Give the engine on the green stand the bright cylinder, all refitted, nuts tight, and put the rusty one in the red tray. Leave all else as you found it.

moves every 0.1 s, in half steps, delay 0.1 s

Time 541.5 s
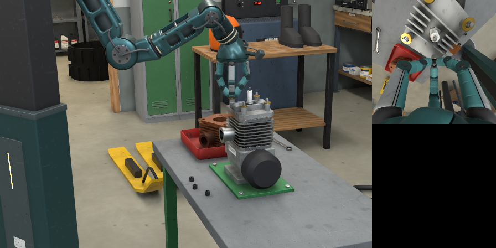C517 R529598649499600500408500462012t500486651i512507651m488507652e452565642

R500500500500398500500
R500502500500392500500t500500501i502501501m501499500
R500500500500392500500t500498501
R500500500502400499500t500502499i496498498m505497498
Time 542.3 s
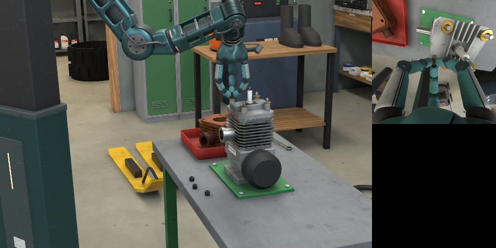C517 R529598649499600500489500401008t500488651i511506651m489506652e465558637

R500498500500606500500t500506497i491495495m511494493
R500498500499610498500t500505498i492496496m509495495
R500500500499610498500t500502499i497498498m503498498
R500498500499592498500t500499500i501500500m499500500
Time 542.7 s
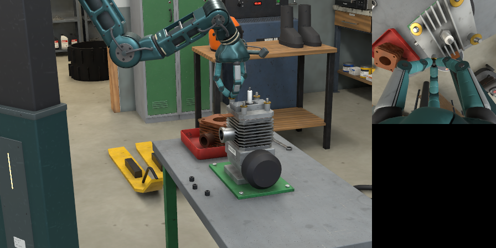C517 R529598649499600500421499438009t500487651i511506651m489506652e455564640

R500498500499516498500t500499500
R500500500500436500500t500499500i501501500m499501500
R500500500501398502500
R500500500501390502500t500497501i502501501m501499500
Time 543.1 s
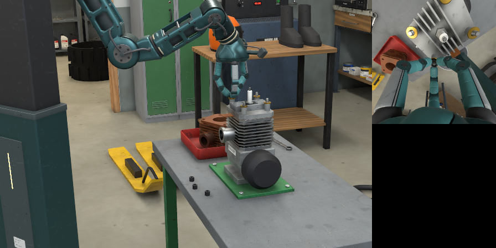C517 R529598649499600499425499434013t500486651i513507651m487507652e454564641

R500500500502392499500m503498500
R500500500502400499500t500501500i498499500m503498499
R501500502500438500500t500506497i492495496m508495495
R501500502501484502500t500511496i487492493m513493492
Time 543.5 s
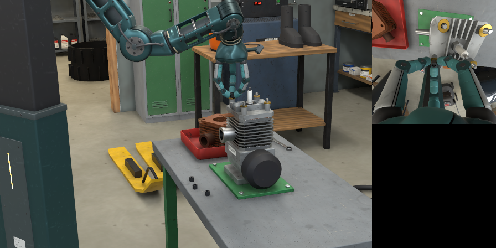C517 R529598649500600500491500400013t500485652i513508652m488507652e463559638

R502500499501542502500t500509496i488493493m513493492
R502500499500588500500
R500498500499606498500t500506497i491495494m511494493
R500498500499610498500t500505498i493496496m509495495
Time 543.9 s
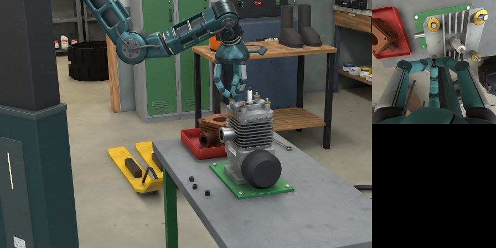C517 R529598649499600500453500412008t500488651i511506651m489506651e460561638

R500500500500610500500t500502499i497498498m503498498
R500498500500594500500t500499500i499500500m499500500
R498498501499516498500t500499500i501500500m499501500
R498500501500434500500t500498500i501501500m499501500
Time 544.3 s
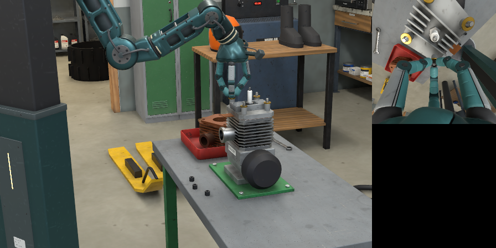C517 R529598649500600500408500462011t500487651i512507651m488507652e452565642

R500500500500398500500
R502500499500392500500t500497501i502501501m501500501
R500500500501392502500m503498501
R501500502501400502500t500498501m501499500
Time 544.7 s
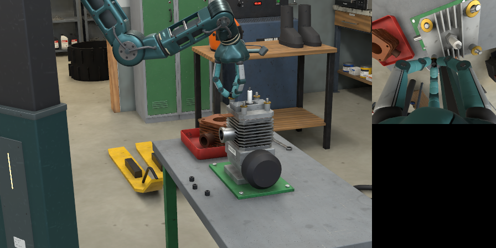C517 R529598649500600499458499409015t500484652i514508652m487507653e458562639

R503500501502438499500t500503499i495497498m505497497
R502500499502484499500t500508496i489494494m510494493
R499500498500542500500t500511495i486492492m515492491
R500498500498588501500
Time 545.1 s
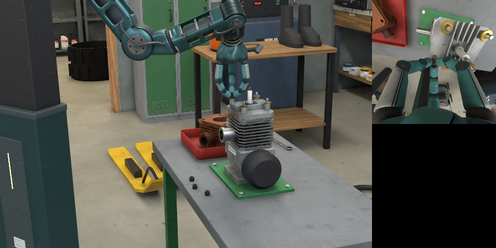C517 R529598649500600500489500401009t500487650i511506651m489506652e464558637

R500498500500606500500t500505498i491495495m511494494
R500498500499608498500t500504498i493496496m509495495
R498498501499610498500t500501500i497499499m503498499
R500498500499594498500t500499500i501500500m499500500
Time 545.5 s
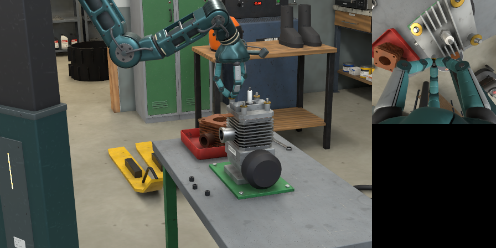C517 R529598649499600500422499438009t500487650i511506651m489506652e455564640

R500498500500516500500t500499500
R498500501500434500500m500500499
R500500500500398500500i500500499
R500500500501392502500t500496502i502501502m501499501
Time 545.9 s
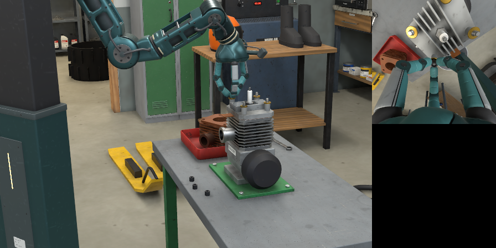C517 R529598649500600499425499434012t500486651i513507651m488507652e454564641

R500500500501392502500t500498501i500500501m501499500
R501500502502398499500t500504498i493496497m507496496
R503500501502438499500t500510496i487493493m513493492
R502498499501486502500t500510496i487493492m513492492
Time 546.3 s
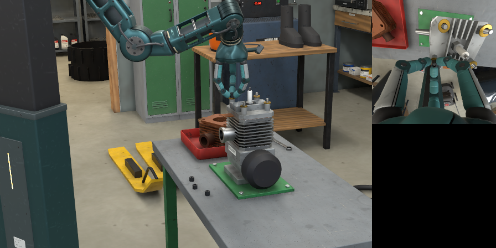C517 R529598649500600500491500400011t500486650i512507651m489507652e463559638

R500498500500542500500t500507497
R500498500500588500500t500504498i491495495m511494494
R500498500500606500500t500503498i493496496m509495495
R500498500499608498500i494497497m507496496
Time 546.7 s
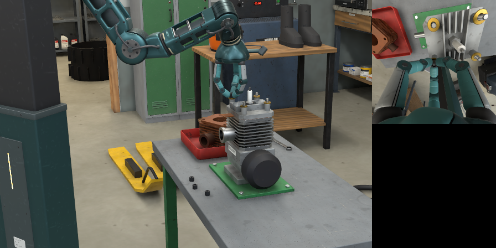C517 R529598649499600500453500412009t500487650i511506651m489506651e460561638

R500498500499610498500t500501500i498499499m503499499
R501498502499594498500t500501500i500500499m499500500
R501500502500516500500t500499500i501500500
R500500500500434500500m499500500
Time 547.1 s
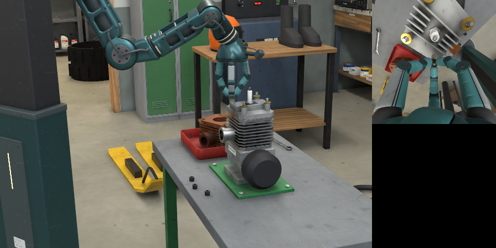C517 R529598649500600500408500462012t500487651i513507651m488507652e452565642

R499500498500398500500m499500500
R500500500500390500500t500499502i502501501m501499501
R500500500501392502500t500497502m503498501
R500500500501400502500t500499500i498499499m503498498
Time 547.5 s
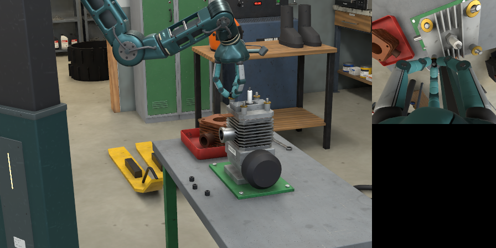C517 R529598649500600499458499409014t500485652i514508652m487507653e458562639

R500500500502438499500t500505497i491495496m508495495
R503500501502476499500t500510495i486492493m513493491
Rt500509496i487493493m513492492
hold
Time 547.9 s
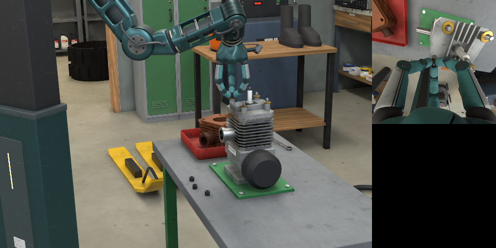C517 R529598649500600500496500400009t500487650i511506651m489506651e465558637

hold
R500498500498548501500
R500498500498594501500
R500498500500608500500
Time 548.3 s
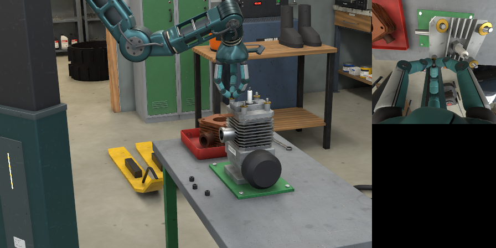C517 R529598649499600499472499404008t500488650i511506651m489506651e463559638

R500498500499608498500t500505497i492495495m510494494
R498498501499608498500t500502499i497498498m503498498
R500498500499594498500t500499500i501500500m499500500
R500498500500516500500t500499500m499501500
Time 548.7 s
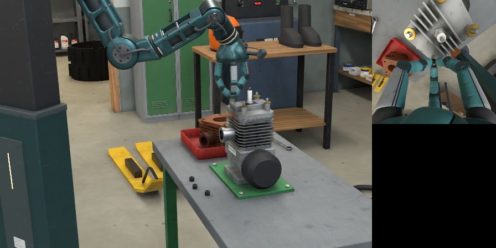C517 R529598649500600500411499454010t500487651i512507651m489507652e453565641

R498500501500434500500t500499500i501500500
R500500500500398500500t500499500
R500500500501392502500t500497502i502501501m501499501
R500500500503392501500t500497502m499501501
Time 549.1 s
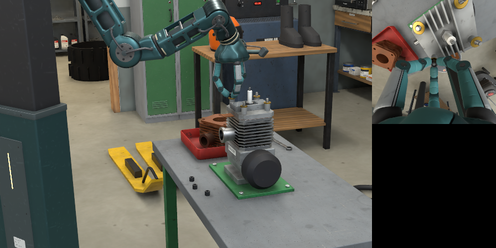C517 R529598649500600499440499420014t500485651i513508651m487507652e455563640

R503500501503400501500t500502499i495497498m505497497
R503500501500438500500t500509496i489493494m511493493
R500500500500484500500t500512495i485492492m515491491
R500500500500542500500t500508496m514492492
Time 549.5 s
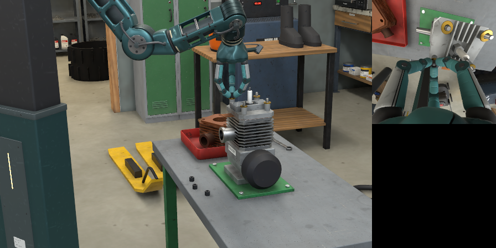C517 R529598649500600500494500400009t500487650i511506651m489507651e465558638

R500498500500588500500
R498498501500606500500
R498500501499610498500t500505497i491495495m510494494
R498500501499608498500t500502499i497498498m503498498
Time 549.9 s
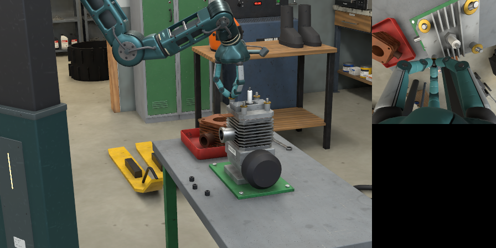C517 R529598649499600500436499423008t500488650i511506651m489506651e458562639

R500498500499594498500t500499500i501500500m499500500
R500498500500518500500t500499500m499501500
R498500501500436500500t500499500i501500500
R500500500500398500500
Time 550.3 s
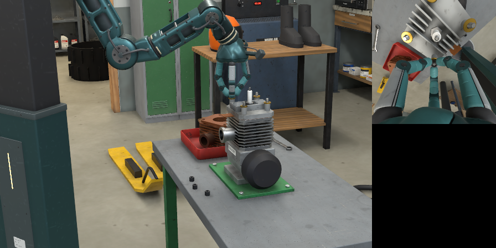C517 R529598649499600500413500450012t500486651i513507651m488507652e452565642

R502500499500390500500t500496502i502501501m501500501
R502500499500390500500m503499501
R501500502502400499500t500501500i496498499m504498498
R501500502502438499500t500508497i490494495m509495494
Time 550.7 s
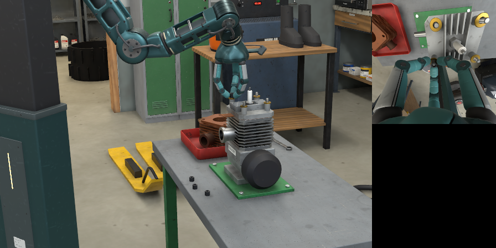C517 R529598649500600499477499403015t500482652i514508652m488507653e461560638

R500500500500484500500t500511495i486492492m513492491
R502498499498542501500
R500498500498588501500t500504498i491495495m510494494
R500498500500606500500t500503498i493496496m509495495
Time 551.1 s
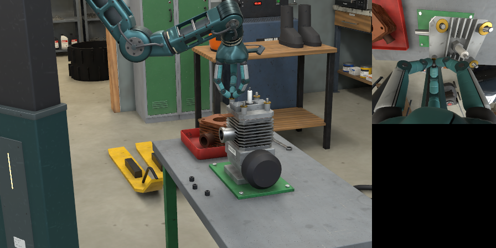C517 R529599649499600499472499404009t500488650i511506651m489506651e463559638

R500498500499610498500i494496497m507496496
R500498500499610498500t500501500i498499499m502499499
R500498500501594497500t500500501i500500499m499500500
R498498501500516500500t500499500i501500500
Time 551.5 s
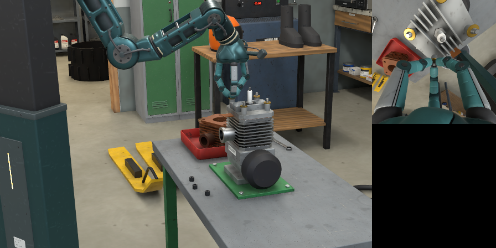C517 R529598649500600500411500454010t500487651i512507651m488507652e453565641

R498500501500434500500m500500499
R500500500500398500500
R502500499500392500500t500497502i502501501m501500501
R502500499501392502500t500499501i499500500m501500500
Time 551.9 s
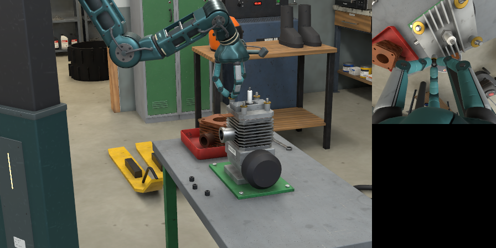C517 R529598649500600499440499420013t500485651i513508652m487507651e455563640

R500500500501400502500t500504499i493496497m507496497
R501500502503436501500t500509495i487493493m512493493
R501500502502484499500t500509495i487493492m513493492
R500498500500542500500
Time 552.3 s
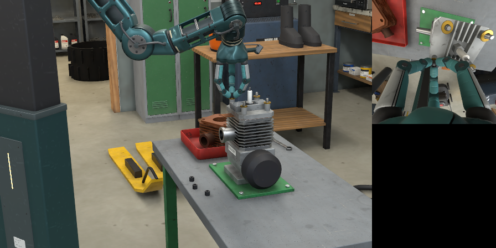C517 R529599649500600500494500400009t500487650i511506651m489506651e465558637

R500498500498588501500i489494494
R501498502500606500500t500505498i491495495m510494494
R501498502499610498500i492496496m508495495
R500498500499610498500t500501499i497498498m503498498
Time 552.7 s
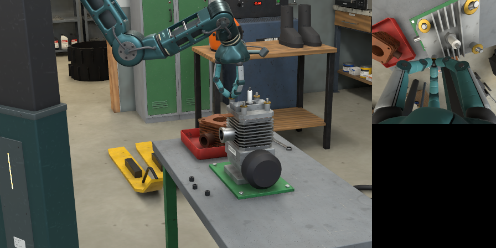C517 R529599649499600500436499423009t500487650i511506651m489506651e458562639

R501498502499592498500t500499500i500500499m499500500
R501498502499516498500t500499500i501500500
R498500501500436500500
R499500498500398500500
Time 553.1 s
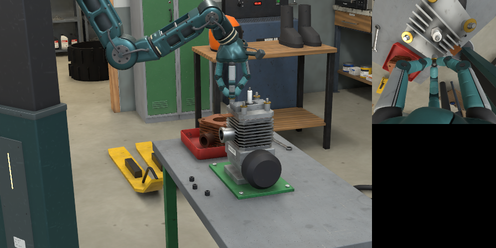C517 R529598649500600500413500450012t500486651i513507651m488507651e452565642

R502500499500390500500t500499502i502501501m500500501
R502500499501392502500t500497501i501501501m498501501
R501500502501400502500t500502499i495497498m504497498
R501500502503438501500t500507496i489494494m511494494
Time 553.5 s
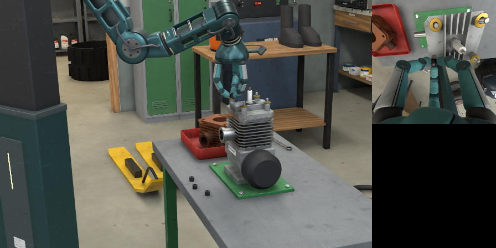C517 R529598649500600499476499403015t500484652i514508652m487508652e461560638

R500500500502478499500t500511495i486492492m514492492
R500500500500496500500
hold
hold
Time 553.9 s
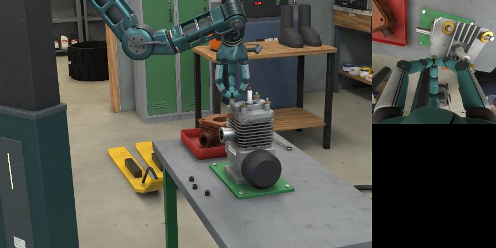C517 R529599649500600500495500400008t500488650i511506651m489506651e465558637

R500498500t500510495i484491490m517490489
R500498500500506500500t500522486i471483476m530483475
R500498500500534500500t500531477i462478461m540477459
R500498500500566500500t500531476i462478460m540477458
